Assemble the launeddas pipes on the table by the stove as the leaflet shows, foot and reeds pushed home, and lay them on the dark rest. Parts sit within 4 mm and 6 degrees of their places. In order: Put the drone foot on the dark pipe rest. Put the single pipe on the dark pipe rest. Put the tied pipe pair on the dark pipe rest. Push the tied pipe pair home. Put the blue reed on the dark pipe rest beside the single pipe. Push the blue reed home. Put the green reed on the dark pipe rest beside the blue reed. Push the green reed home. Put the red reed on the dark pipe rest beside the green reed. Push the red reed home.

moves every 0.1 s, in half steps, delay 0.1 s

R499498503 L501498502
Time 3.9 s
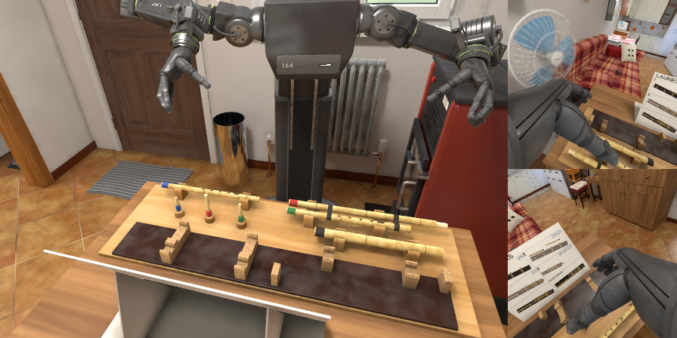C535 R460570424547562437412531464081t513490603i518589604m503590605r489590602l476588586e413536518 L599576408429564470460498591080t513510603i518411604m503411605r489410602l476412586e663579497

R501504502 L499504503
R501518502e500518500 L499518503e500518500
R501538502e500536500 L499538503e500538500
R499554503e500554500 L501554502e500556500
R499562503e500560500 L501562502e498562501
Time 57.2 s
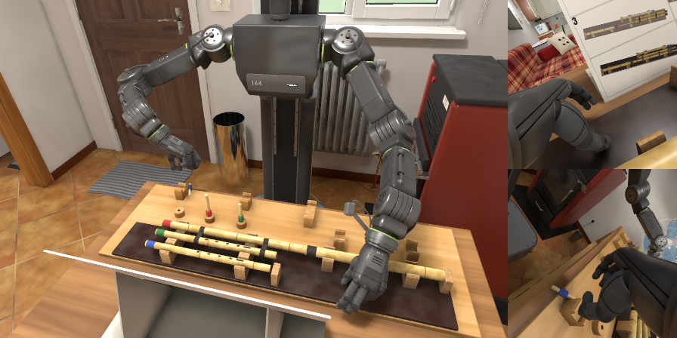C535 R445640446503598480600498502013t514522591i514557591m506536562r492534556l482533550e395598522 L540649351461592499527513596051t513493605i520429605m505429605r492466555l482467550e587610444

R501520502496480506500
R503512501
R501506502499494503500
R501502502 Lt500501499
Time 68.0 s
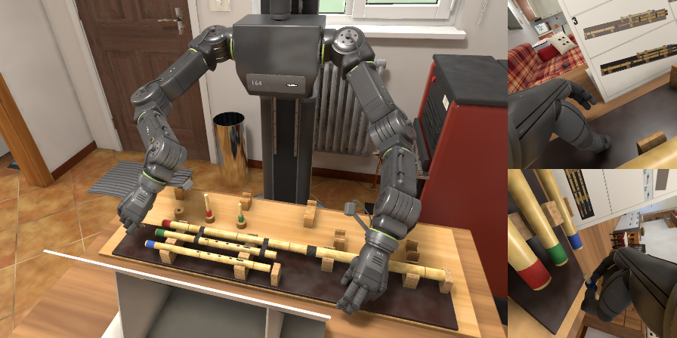C535 R421644392452586517472504404003t514527590i516548592m506537554r491535548l482534544e422598479 L540650351461592499527513596052t513493605i520429605m505429605r492466555l482467550e587610444

R502524481
hold
Rt501504499i501496498
Rt501502499i500497498m500500501
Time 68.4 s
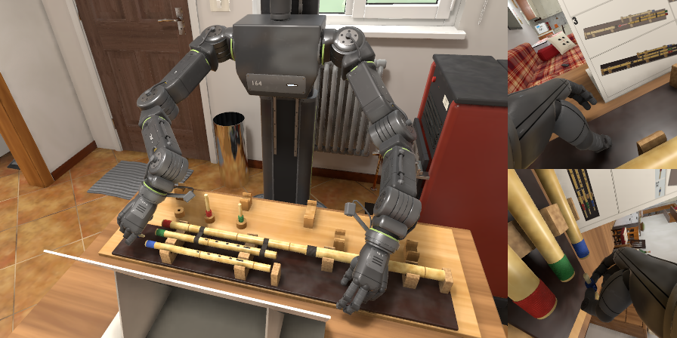C535 R421646391452586518470503405003t514527590i516548592m506537554r491535548l482534544e425599477 L540650351461592499527513596052t513493605i520429605m505429605r492466555l482467550e587610444

Rm500500502r500500501l500500501 Lt498500499
Rt501503499r500500502
R502500495501502502500m500500502 L499506503
R504502480502504504500 L499512503
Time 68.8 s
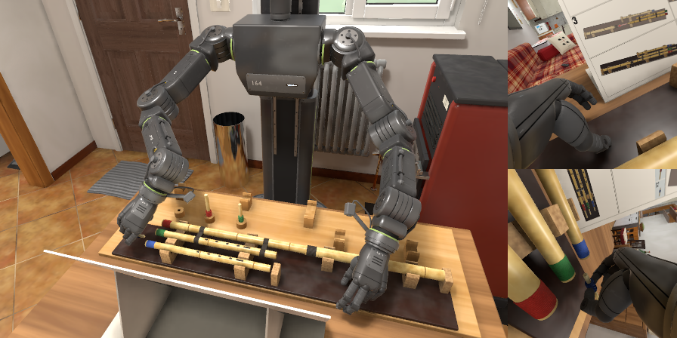C535 R421646390451586518470503405003t514527590i515548592m506537556r491535550l481534545e425599477 L540650351461592499527513596052t513493604i520429605m505429605r492466555l482467550e587610444

R508502471502506504500 L499516503
R509502473502506504500 Lt498499501
R511502481
R512502487
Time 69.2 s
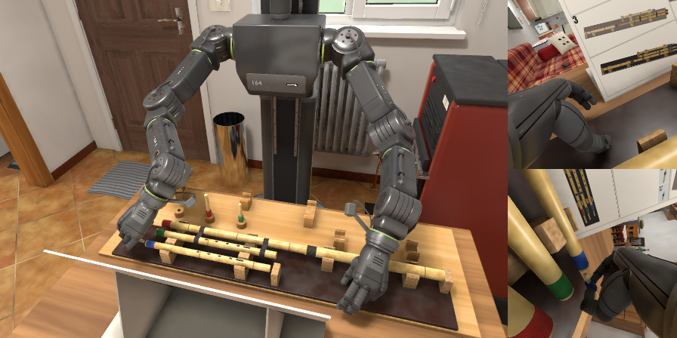C535 R422646386451585520467503406003t514527590i515548592m506537557r491535550l482534545e432598472 L541650351460592499527512596051t514493604i520429605m505429605r492466555l482467550e587610444

R512500492
R513500494 Lt496500500
R513500496
R513500496
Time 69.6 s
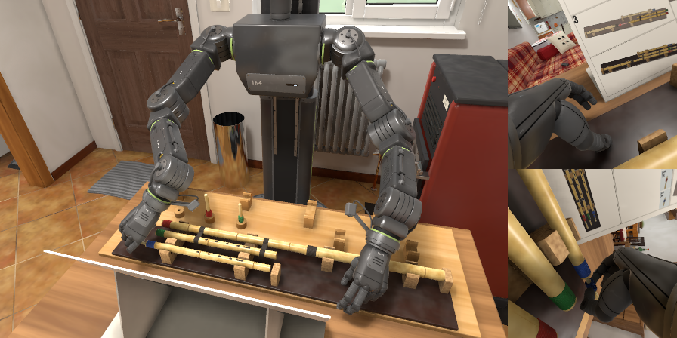C535 R424647385450584520467503406003t514527590i515548592m506537557r491535550l482534545e434598471 L540650351461592500527512596051t514493604i520429605m505429605r492466555l482467550e587610444

R510500497
Lt496500501
Lt495500501
hold
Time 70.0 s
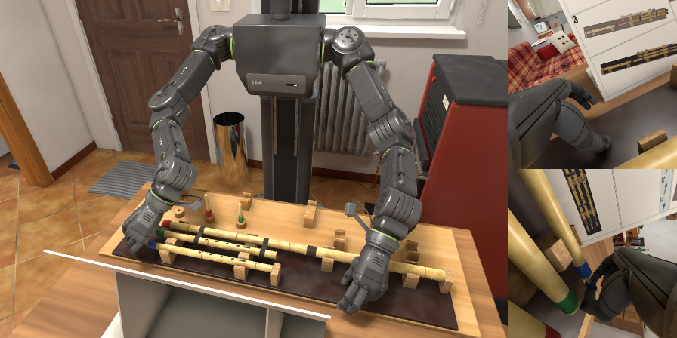C535 R426647385450584520467503406003t514527590i515548592m506537557r491535550l482534545e435598470 L540650351461592500527512596051t514493605i520429605m505429605r492466555l482467550e587610444

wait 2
Lt495500499
hold
R502500499
R508500498
R512500496 Lt495500500
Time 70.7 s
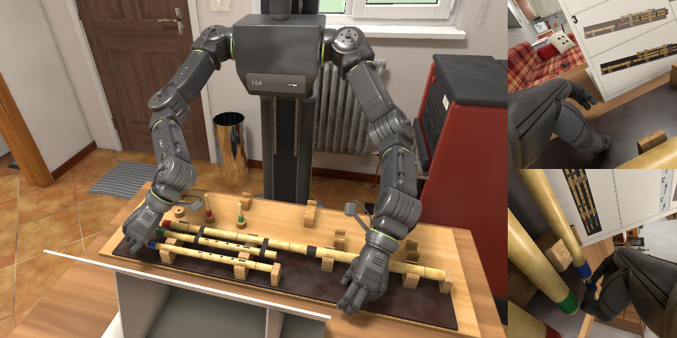C535 R426647385450584520467503406003t514527590i515548592m506537557r491535550l482534545e436598470 L540650351461592500527512596051t513493604i520429605m505429605r492466555l482467550e587610444

R515500495
R512500496
R508500498
hold
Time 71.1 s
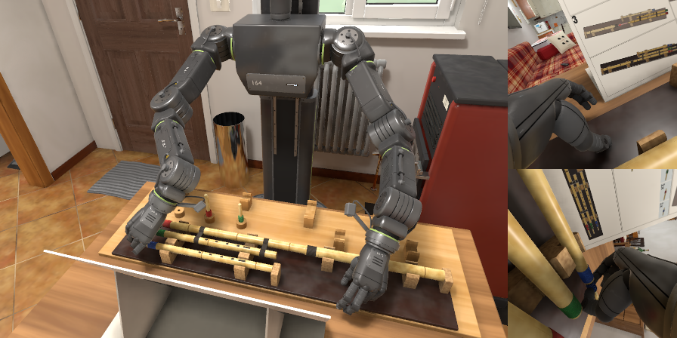C535 R428647384450584520467503406003t514527590i515548592m506537557r491535550l482534545e437598470 L540650351461592500527512596051t513493604i520429605m505429605r492466555l482467550e587610444

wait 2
Rt500502499i500498499
Rt501500500i500499500
Rt500499500i500501500 Lt494500501
Rt500498500i500502500
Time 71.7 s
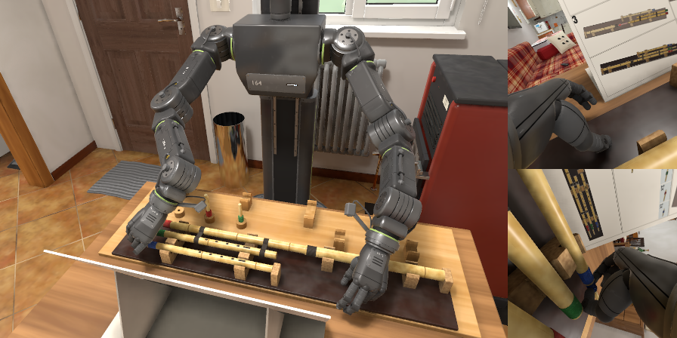C535 R428647384450584520467503406004t514526590i515548592m506537557r491535550l482534545e437598470 L540650351461592500527512596051t513493604i520429605m505429605r492466555l482467550e587610444

Rt500498500i500503500
Rt500497500i500503500
Rt500494501i499508500m500500502r500500502l500500501
Rt500497500m500499504l500500502 Lt495500499
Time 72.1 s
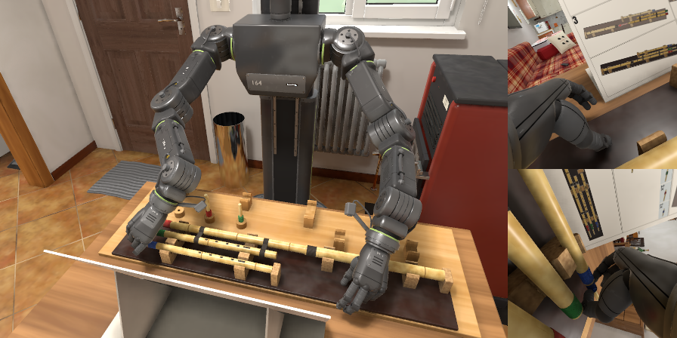C535 R428647384450584520467503406009t514523590i515552592m506537557r491535550l482534545e437598470 L540650351461592500527512596051t513493605i520429605m505429605r492466555l482467550e587610444

Rl500500502
Rm500500503r500500502
R498490501l500500501
R494474501l500500501
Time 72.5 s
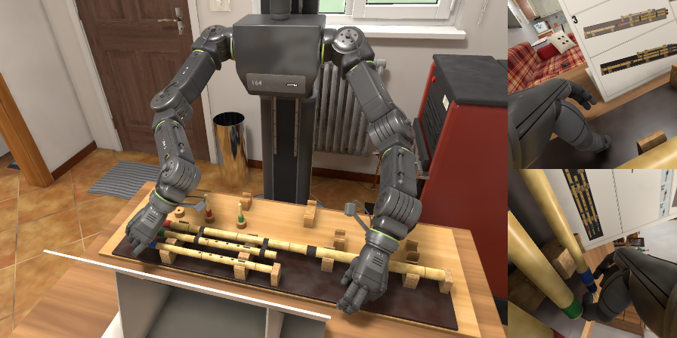C535 R428646384450584520467503406014t514521590i514558592m506537561r491535553l481534547e437598470 L540650351461592500527512596051t513493604i520429605m505429605r492466555l482467550e587610444

R487462504498500496500r500500501
R482456509493498490500l501500501
R478458513489496483500 Lt494500500
R475460517485494479500m500500501r500499501
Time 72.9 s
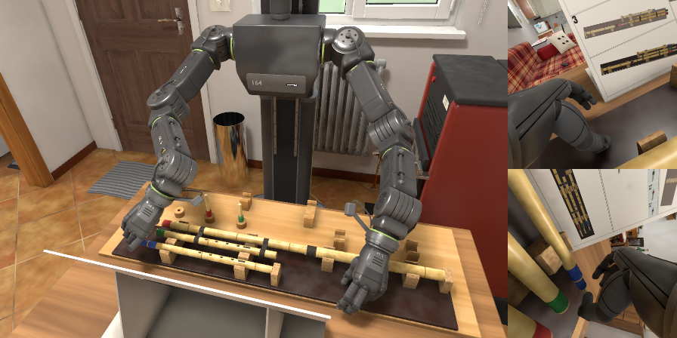C535 R426640385454587517468501405014t514521590i514558592m506537562r491535554l482534549e431596472 L540650351461592500527512596051t513493604i520429605m505429605r492466555l482467550e587610444

R476466519487494478500l500499501
R479470517487494479500
R486478512490496485500
hold
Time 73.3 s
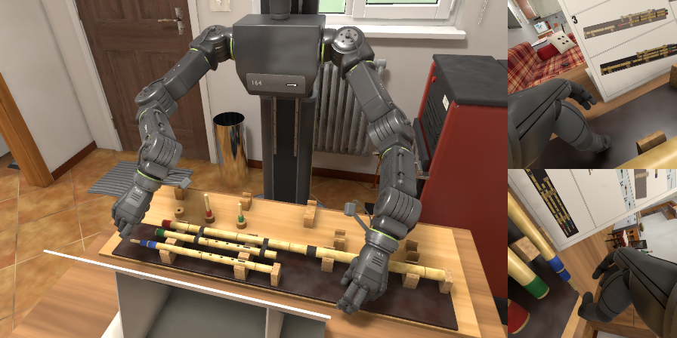C535 R423636387463592510471498404014t514521590i514558592m506537563r491534555l482533549e422597478 L540650351461592500527512596051t513493604i520429605m505429605r492466555l482467550e587610444

Rl501500501 Lt495501500
hold
R500500500
hold
hold
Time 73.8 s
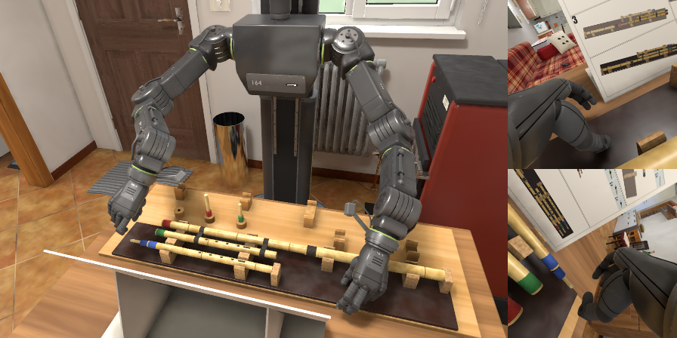C535 R422635388465593508471497404014t514521590i514558592m506537563r491534555l482533550e421597479 L540650351461592500527512596051t513493604i520429605m505429605r492466555l482467550e587610444

Rt500498503i499503504
Rt500490510i498513511
Rt501478513i498524512
Rt500474510i500523508 Lt495500500
Rt500479504i501517501
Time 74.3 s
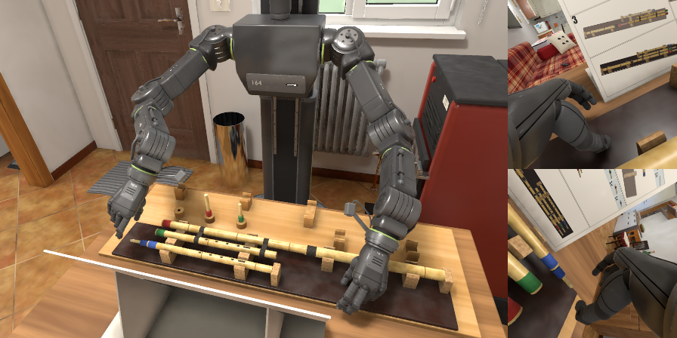C535 R422635388465593508471497404051t514497605i512584605m506537563r491534555l482533550e421597479 L540650351461592500527512596051t513493604i520429605m505429605r492466555l482467550e587610444

Rt498489500
Rt498495499
hold
R500500500499500498500t500506501i500498501
R498502501496498493500t500512501i500492501e490496507
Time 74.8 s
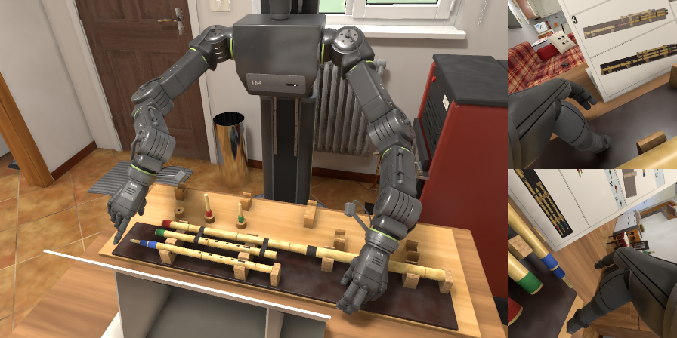C535 R422635388465593508471497404061t512489603i513589604m506537563r491534555l482533550e421597479 L540650351461592500527512596051t513493604i520429605m505429605r492466555l482467550e587610444

R496502502492496488500t500513501i499489501
R493504504488494481500i500489500
R490504507483494475500t500505499i500488500
R488506508480492470500t500504498i500487500
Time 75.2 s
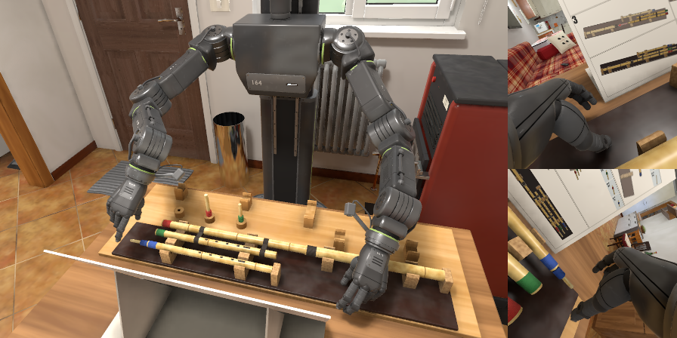C535 R421635388473596502473494404039t513504605i513574605m506537563r491534555l482533550e417597482 L540650351461592500527512596051t513493604i520429605m505429605r492466555l482467550e586610444

R487506509479492466500t500509499i500487500
R486506507479490466500t500511500i500488500
R487508509479490466500t500511500i500493500
R486506507479490466500t500510500i500495500
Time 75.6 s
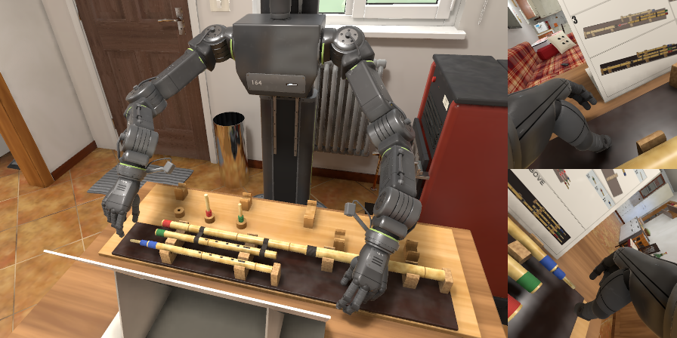C535 R420636389489599491476488404023t513513604i513560605m506537563r491534555l482533550e412600490 L540650351461592500527512596051t513493604i520429605m505429605r492466555l482467550e586610444

R487508509476492465500t500501500i500499500
R486508507476492465500t500503499i500493499m500500498r500500499l500500499
R487510509476492465500t500501500i500498500m499500500r500500501l500499500
R488508508479490466500t500504500
